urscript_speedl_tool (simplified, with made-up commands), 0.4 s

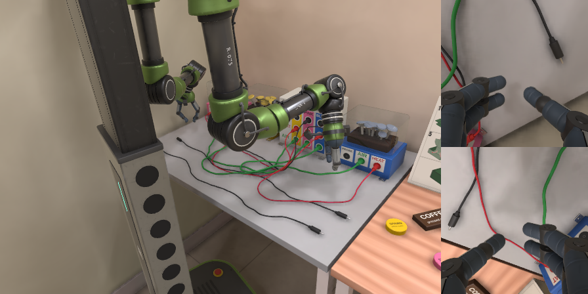R 308 572 860, 13 98 12, 11 -14 98, 21, tips 0 -20 145, 12 18 147, -12 18 147. L -204 612 1388, 6 100 3, -100 6 -1, 21, tips 0 20 145, 12 -18 146, -12 -19 146. Base. Camera 701, -5 49 87, 100 10 0

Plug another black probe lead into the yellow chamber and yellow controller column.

right: speedl(in_tool([-0.014, -0.154, 0.065, 0.12, -0.02, 0.70]), a=5)
right: rq_move(212)
right: set_thumb([0.000, 0.000, 0.000])
right: set_index([0.000, 0.000, 0.000])
right: set_middle([0.000, 0.000, 0.000])
left: speedl(in_tool([0.065, 0.082, 0.024, -0.04, -0.04, -0.66]), a=5)
left: rq_move(211)
left: set_thumb([0.000, 0.000, 0.000])
left: set_index([0.000, 0.000, 0.000])
left: set_middle([0.000, 0.000, 0.000])
set_base([0.000, 0.000, 0.000])
